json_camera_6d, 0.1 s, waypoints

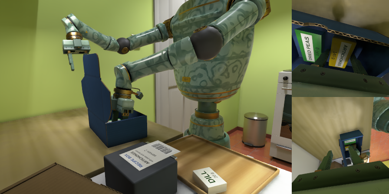R -292 -131 802, 22 97 -12, 86 -13 50, 50. L -104 120 677, -15 98 9, 53 16 -84, 66. Base. Camera 279, -3 -98 -20
{"right": {"position": [-0.292, -0.131, 0.802], "rotation": [-0.469, 0.213, 0.857, 0.856, -0.129, 0.500], "gripper": 0.050}, "left": {"position": [-0.104, 0.120, 0.677], "rotation": [0.838, 0.077, 0.541, 0.525, 0.155, -0.837], "gripper": 0.066}, "base": [0.000, 0.000, 0.000]}

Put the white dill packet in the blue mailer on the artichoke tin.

{"right": {"position": [-0.292, -0.132, 0.802], "rotation": [-0.459, 0.210, 0.863, 0.864, -0.124, 0.489], "gripper": 0.050}, "left": {"position": [-0.104, 0.052, 0.661], "rotation": [0.838, 0.082, 0.540, 0.524, 0.157, -0.837], "gripper": 0.066}, "base": [0.000, 0.000, 0.000]}
